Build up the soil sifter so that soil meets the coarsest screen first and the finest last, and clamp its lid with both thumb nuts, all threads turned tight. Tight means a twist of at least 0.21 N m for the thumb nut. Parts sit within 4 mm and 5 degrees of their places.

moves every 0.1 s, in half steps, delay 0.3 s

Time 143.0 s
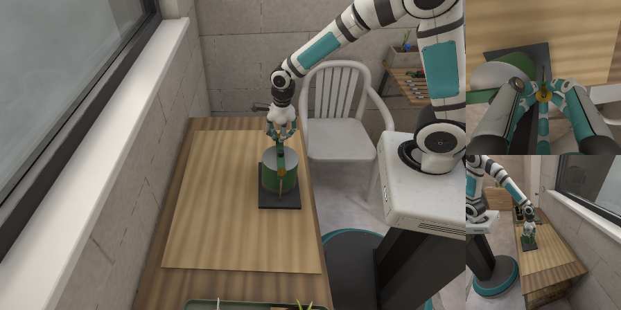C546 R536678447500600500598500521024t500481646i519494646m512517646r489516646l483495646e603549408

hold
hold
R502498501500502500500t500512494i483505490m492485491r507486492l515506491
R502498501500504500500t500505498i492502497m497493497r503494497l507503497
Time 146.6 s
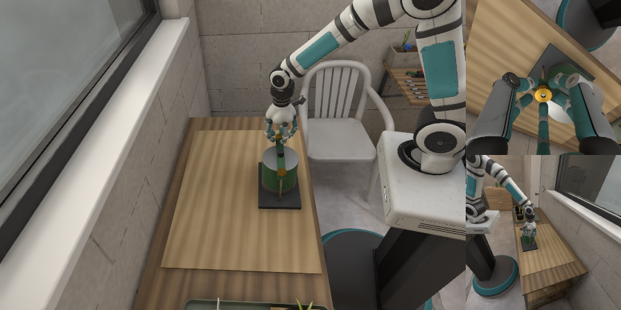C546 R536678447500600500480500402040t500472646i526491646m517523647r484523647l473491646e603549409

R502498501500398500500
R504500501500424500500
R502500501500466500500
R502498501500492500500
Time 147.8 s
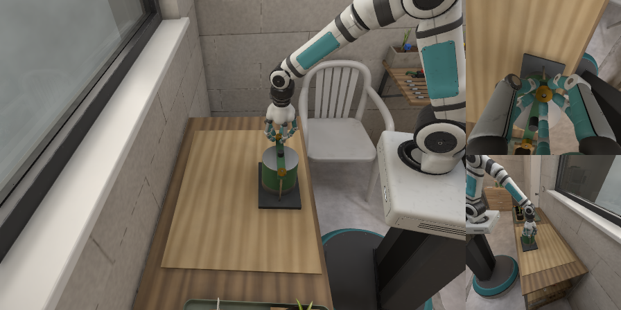C546 R536678447500600500574500432032t500477646i523492646m514519647r486520647l477493646e603549409

Rt500499500i501500500m500500499r503495500l505501500
Rt500499500i501500500m500500499r500499499l502501500
Rt500506497i492503497m494492496r505493496l506502497
Rt500511495i486505493m491488493r508489492l511504493
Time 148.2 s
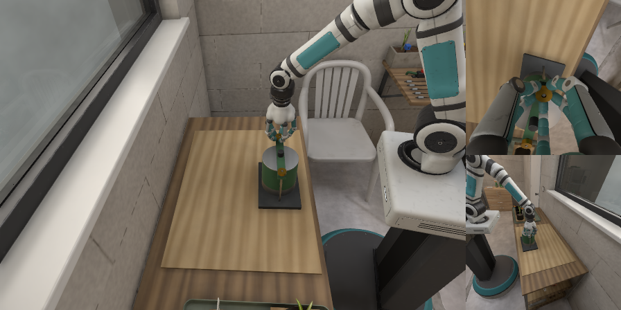C546 R536678447500600500574500432026t500479647i522493647m513518647r488517648l481494647e603549408

R504498501500528500500t500511495i486505493m490487493r509488492l512504493
R503498499499570502500m491488493
R503498499499598502500
R503498499500606500500m490488492l513503493
R503498499500606500500t500512494i484506492m489486491r510486491l515504492
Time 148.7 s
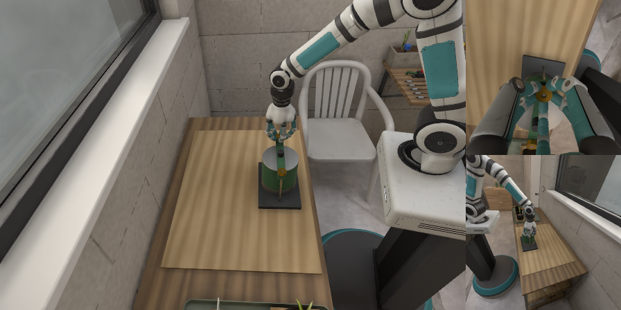C546 R536678447500600500555500416023t500481646i520493646m512516647r489516646l482495646e603549408

R503498499500606500500t500513493i483507490m488484489r511485489l517505490
R503498499500606500500r511485490
R503498499500606500500
R503498499499606502500m488485490
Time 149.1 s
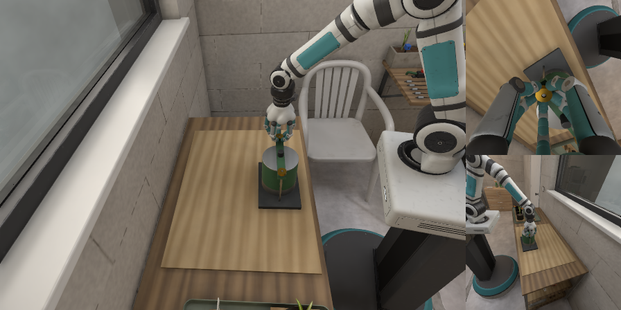C546 R536678447500600500479500402023t500481647i520493646m512516646r488515646l482494646e603549408

R503498499499606502500
R501498498500606500500
R501498498498604499500
R501498498499604502500
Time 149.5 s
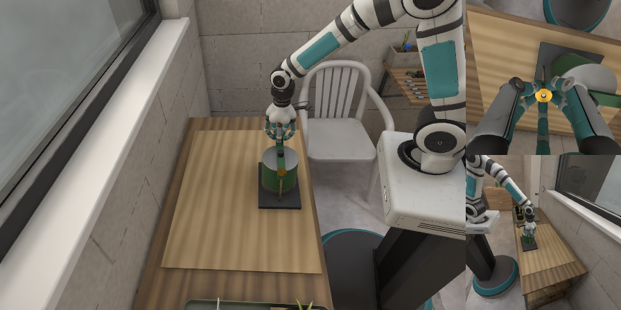C546 R536678447500600500415500447023t500481646i519493646m511516646r488515646l482494646e603549409

R501498498499606502500
R501498498500606500500
R501498498500606500500t500514493i484506491r513486490l517504490
R501498498500606500500
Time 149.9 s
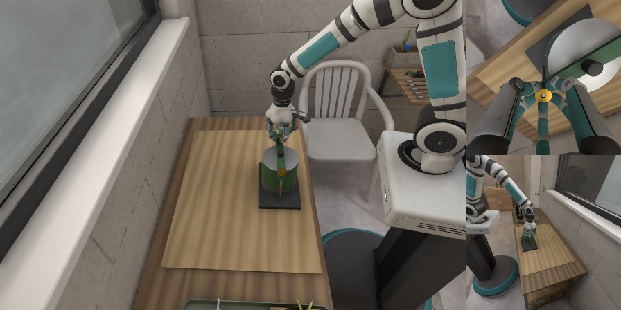C546 R536678447500600500403500523022t500481646i519493646m511516646r488515646l482494646e603549409

R500498500499606502500
R500498500499606502500
R500498500500606500500
R500498500500606500500
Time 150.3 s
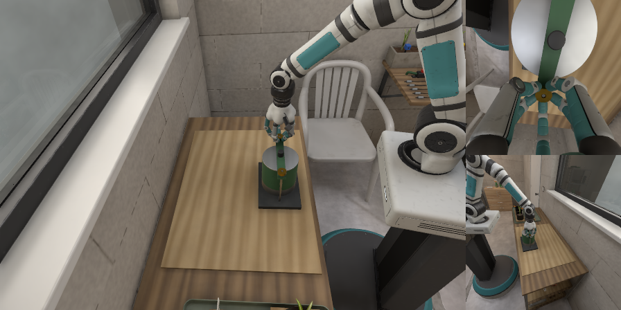C546 R537678447500600500449500586023t500481647i519493646m511516646r488515647l482494646e603549409

R500498500500606500500
R500498500500606500500
R500498500502606501500
R500498500502606501500
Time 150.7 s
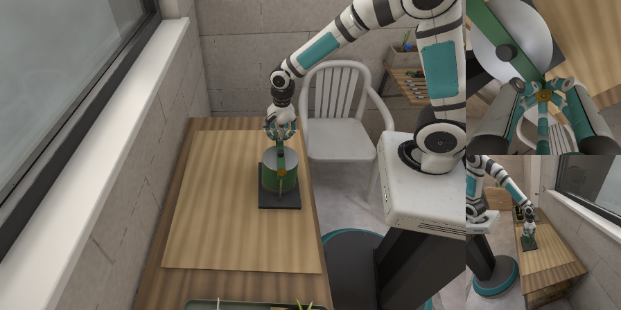C546 R536678447500600500526500597023t500481646i519493646m511516647r488515647l482494646e603549409

R500498500499606502500
R502498501499606502500t499513493m488484488r513486489l516504491
R502498501500606500500
R502498501500606500500
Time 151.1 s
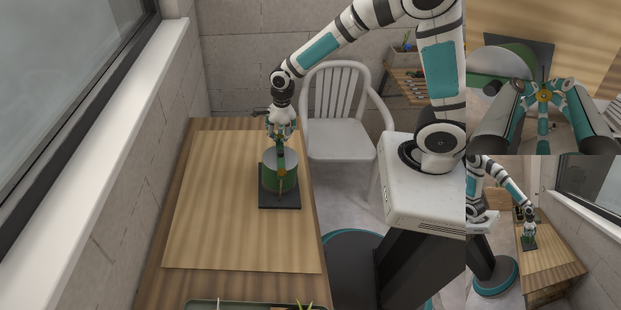C546 R536678447500600500587500549023t500482646i519493646m511516647r488515647l482495646e603549409

R502498501500592500500
R502498501500552500500
R502498501500518500500
Rt499511494i488505493m489487491r511489492l513503493
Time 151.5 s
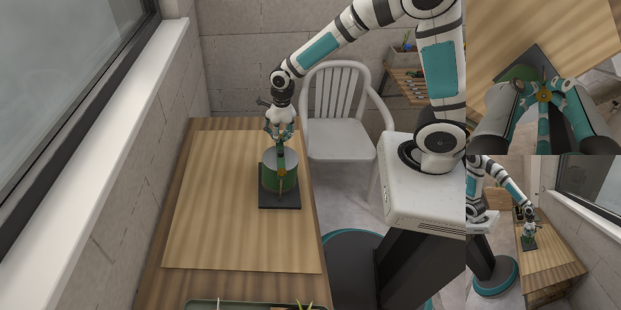C546 R536679447500600500597500476023t500482646i519493646m512516646r488515647l482495646e603549409

Rt499509495i489505494m490488492r509491493l511502494
Rt499506497i493503497m494492495r506494496l507501497
R502498501500502500500t500502499i498501499m498498499r502498499l502500499
R502498501500504500500t500499500i500499500m501500500r500499500l500500499
R502498501500506500500r500500499l500500499
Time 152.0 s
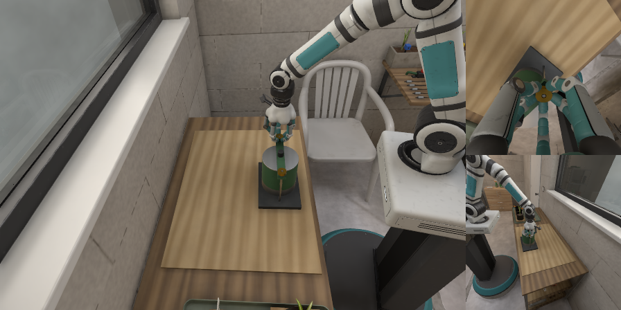C546 R536679447500600500595500468023t500481646i520493646m512517646r488516647l481494646e603549409

R502498501500500500500t500499500i500500499m500500499l499500500
R502498501500484500500i501500500m500501500r500501500
R503498499499462502500t500497500i504499500m502503500r498503500l497499500
R503498499499430502500t500493500i507498500m504506500r496506500l494497500
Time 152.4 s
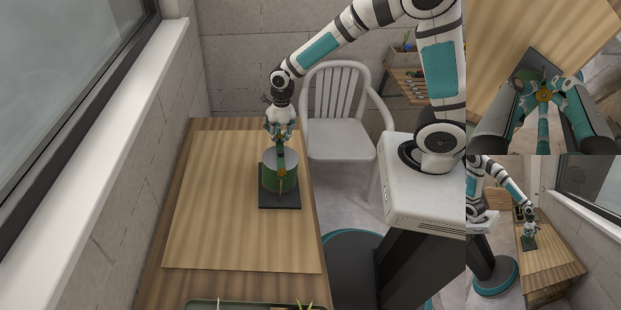C546 R536678447500600500594500466027t500480647i521492646m513518647r487517647l480494646e603549409

R504498501500406500500
R504500501500398500500i503500500m502502500r498503500
R502500501500396500500i500501500
R502498501500396500500
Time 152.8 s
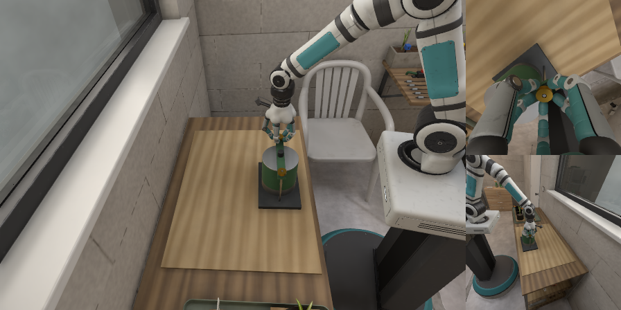C546 R536678447500600500599500514038t500474647i527491646m516523647r484522647l475492646e603549409

R503498499500396500500i499500500
R503498499499396502500
R502498501499396502500
R504498501500396500500
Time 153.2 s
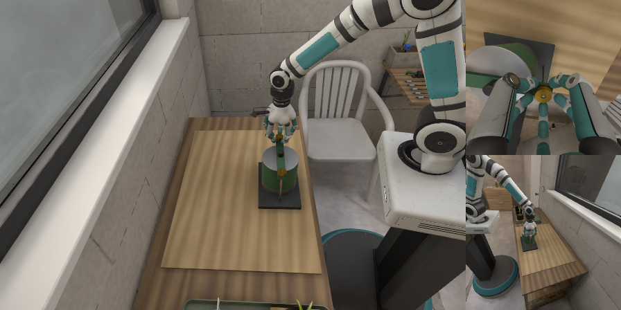C546 R536678447500600500561500580040t500472647i527492646m517523647r483523647l474491646e603549409

R504498501500396500500
R502498501500396500500
R502498501500398500500
R503498499500396500500
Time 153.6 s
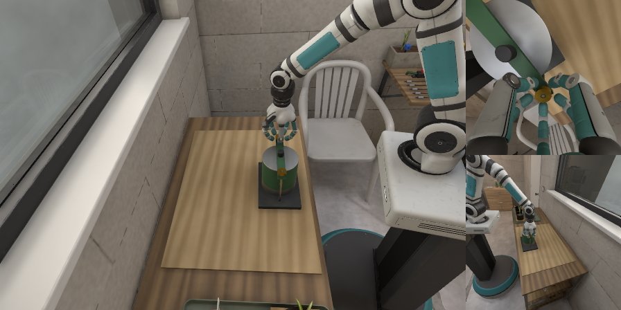C546 R536678447500600500487500599040t500472647i527491646m517523647r483523647l474491646e603549409

R503498499500396500500
R502498501500396500500
R502500501500396500500
R502500501500396500500
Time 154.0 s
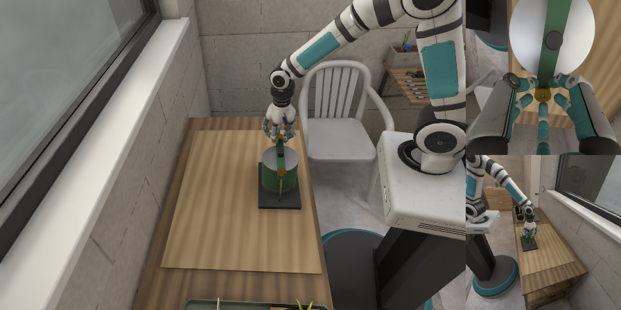C546 R536678447500600500421500561040t500472647i527491646m517523647r483523647l474491646e603549409

R502498501500396500500
R502498501500396500500
R504498501500396500500
R502498501500398500500
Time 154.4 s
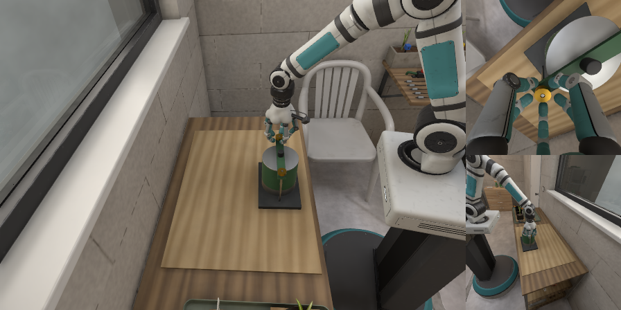C546 R536678447500600500401500487040t500472647i527491646m517523647r483523647l474491646e603549409

R503498499500398500500
R503498499500396500500
R502498501499396502500
R502498501499396502500
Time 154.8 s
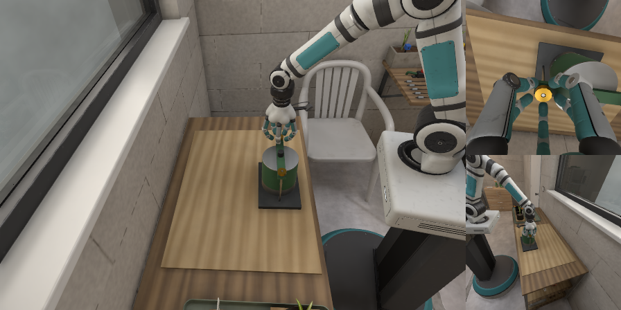C546 R536678447500600500439500421040t500472647i527491646m517523647r483523647l474491646e603549409

R504498501500396500500
R502498501500396500500
R502500501500396500500
R503500499500398500500
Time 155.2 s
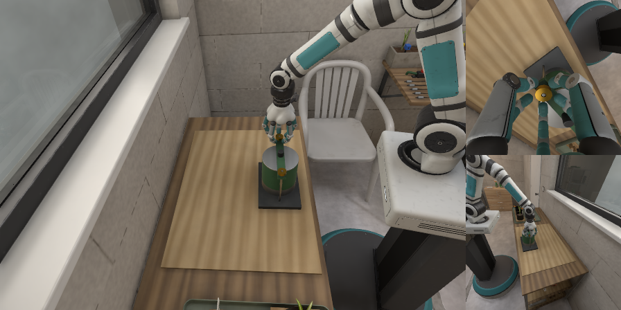C546 R536678447500600500513500401040t500472647i527491646m517523647r483523647l474491646e603549409

R503498499500432500500
R502498501499474502500
hold
R504498501500500500500
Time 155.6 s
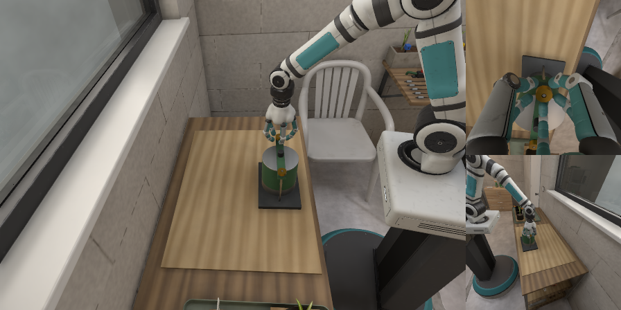C546 R536678447501600500572500431040t500472647i527491646m517523647r483523647l474491646e603549409

hold
Rt500501500m499499500r501499500
Rt500505500i497501500m497496500r503496500l504501500
Rt500505500i496501500m497496500
Rt500505500m497496500r503496500l504501500
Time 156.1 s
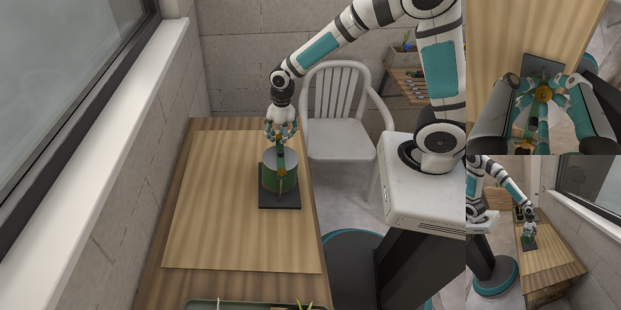C546 R536678447500600500574500432039t500473647i527491646m516523647r484522647l474491646e603549409

Rt500505500i496501500m497495500r503496500l504502500
Rt500505500i496501500m497496500r503496500l504502500
Rt500500499i496502500m499499499r503495499l504501500
Ri496502500r501499499l505501500
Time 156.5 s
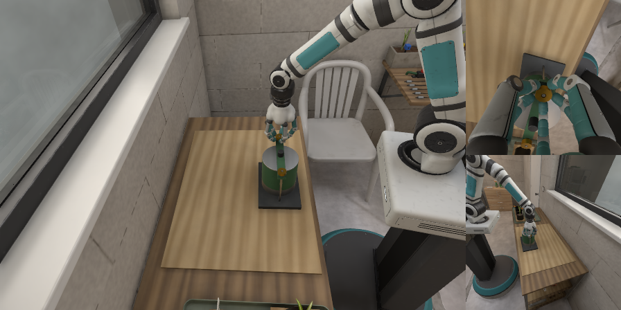C546 R536678447500600500574500432028t500478647i523492646m513518647r487518647l478493646e603549409

Rt500500499i500501500l505501500
Rt500507498i495502497m495493497r505494497l505502497
Rt500512496i488504494m491488494r509488493l511504493
Rt500515493i482506490m488483489r512483489l517506489
R502498501500502500500
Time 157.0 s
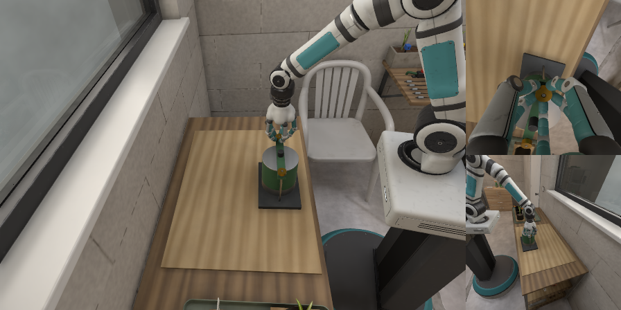C546 R536678447500600500574500432025t500480647i520494646m512517647r488517647l482494647e603549409

R502498501500536500500l516505490
R502498501502578501500
R502498501502600501500l515505491
R503498499500604500500
R503498499499606502500
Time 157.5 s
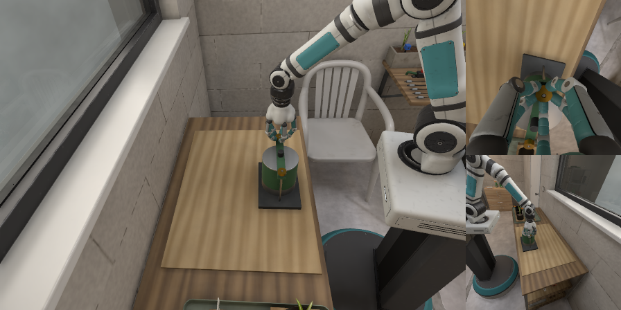C546 R536679447500600500559500419024t500480647i519494646m511517646r489516647l483494646e603549409

R503498499499606502500
R503498499500606500500
R503498499498606499500
R503498499500606500500
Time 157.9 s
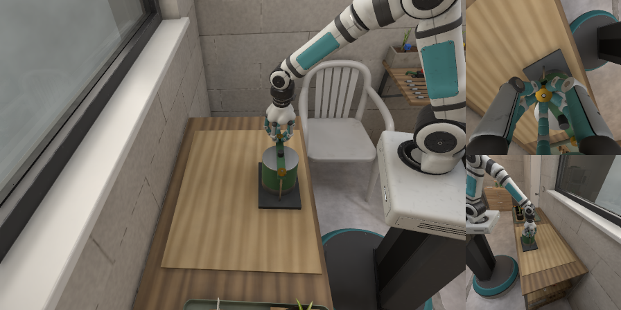C546 R536679447500600500485500401023t500480647i519494646m511517646r489516647l483494646e603549409

R503498499500606500500t500514492l514507491
R503498499500606500500
R503498499499606502500
R501498498499606502500
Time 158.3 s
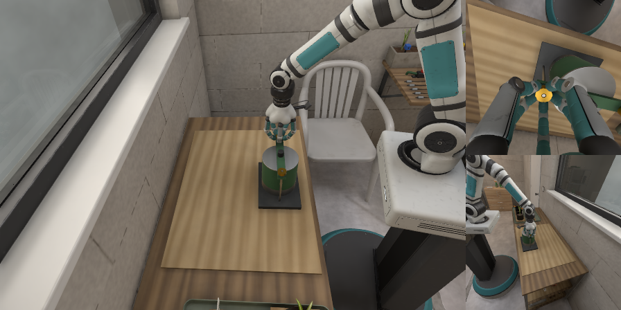C546 R536679447500600500419500442023t500480647i519494646m511517646r489515647l483494646e603549409

R501498498500606500500i484505491m490483490l514506492
R501498498500606500500
R501498498500606500500
R501498498499606502500
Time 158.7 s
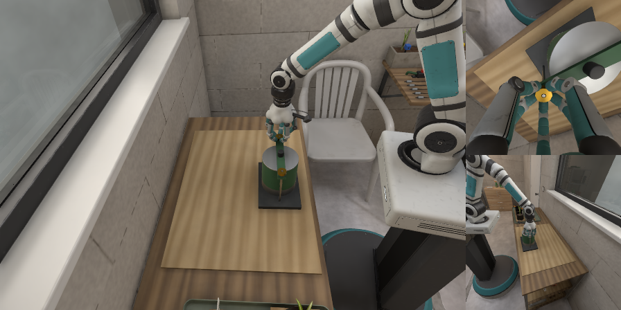C546 R536679447500600500402500517023t500480646i519494646m511517646r489516647l482494646e603549409

R501498498499606502500r510483489
R501498498500606500500
R500498500500606500500
R500498500500606500500
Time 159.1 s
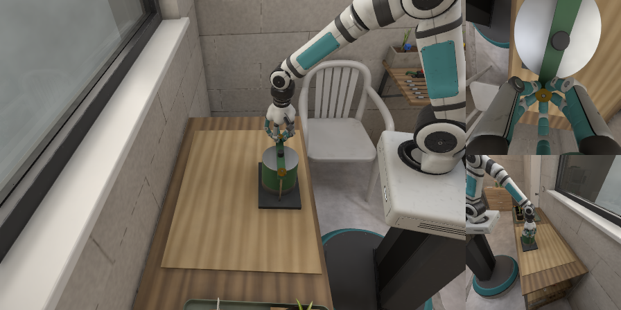C546 R537679447500600500444500583023t500480647i519494646m511516646r489516647l482494646e603549409

R500498500499606502500
R500498500499606502500
R500498500500606500500
R500498500500606500500
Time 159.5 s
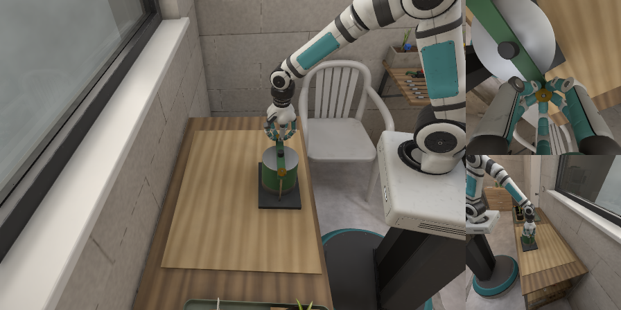C546 R537679447500600500520500598023t500480646i519494646m511516646r489515647l482494646e603549409

R500498500500606500500
R500498500500606500500t500515492m490482489
R500498500502606501500
R500498500502606501500
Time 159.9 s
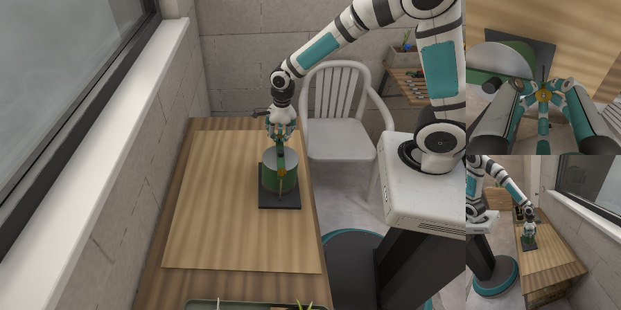C546 R536679447500600500584500554023t500480646i519494646m511516647r489515647l482494646e603549409

R502498501499586502500
R502498501499544502500
R502498501500512500500l513506493
hold
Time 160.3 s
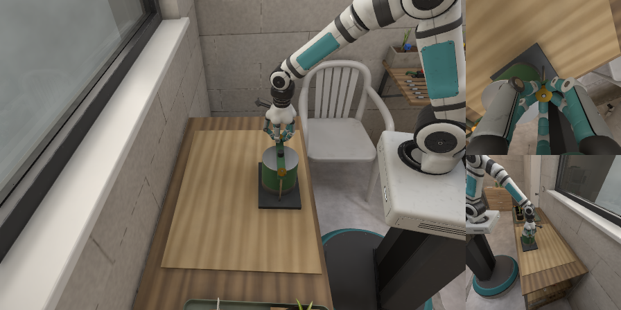C546 R536679447500600500598500479023t500480646i519494646m511516647r489515647l482494646e603549409

hold
R502498501500502500500t500508496i491503496m494490495r506490495l507503497
R502498501500504500500t500501500i499500500m499499500r501499500l501500500
R502498501500506500500t500499500i501500500m500501500r500501500l499500500
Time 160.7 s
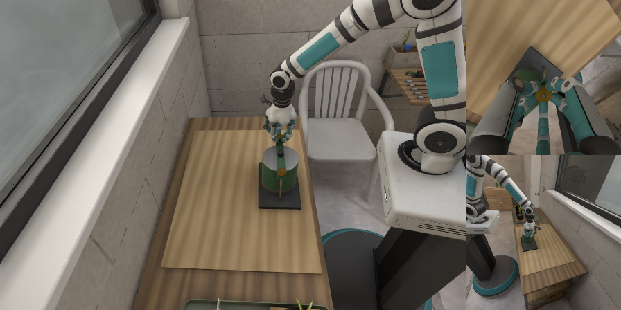C546 R536679447500600500595500468023t500480646i519494646m511516647r489515647l482494646e603549409

Rm500500499r500500499
R502500501500488500500t500499499i500500499m500500499r499500499l499500499
R502500501499466502500i501500499m500500499r499500499
R502498501499436502500t500496500i504498500m503503500r497503500l496498500
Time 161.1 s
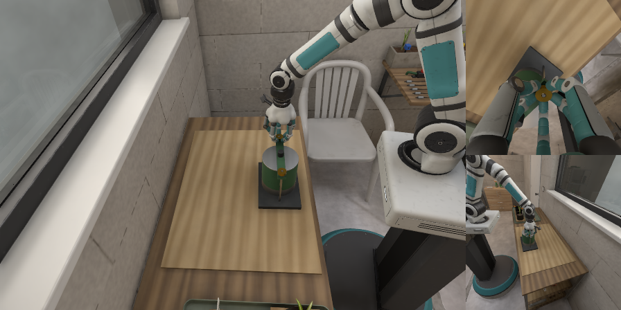C546 R536679447500600500594500465027t500478647i520493647m512518647r488517647l481494647e603549409

R502498501500410500500t500494500i507497500m505505500r496506500l494498500
R502498501500398500500i506498500l494498500
R502498501500396500500i503499500m502502500r498503500
R504498501500396500500
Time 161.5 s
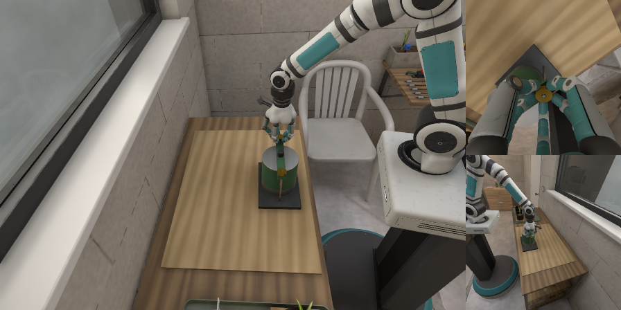C546 R536679447500600500600500500032t500476647i523492646m514520647r486519647l478493646e603549409

R503498499500396500500
R503498499500396500500
R502498501500396500500
R502500501499396502500
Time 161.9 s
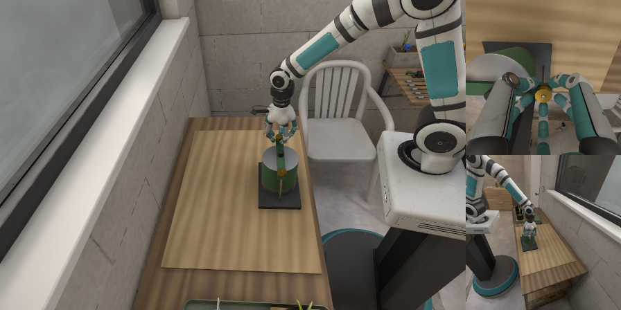C546 R536679447500600500571500571040t500472646i527491646m517523647r484523647l474491646e603549409

R502500501499398502500
R504498501500398500500
R504498501500396500500
R502498501500396500500
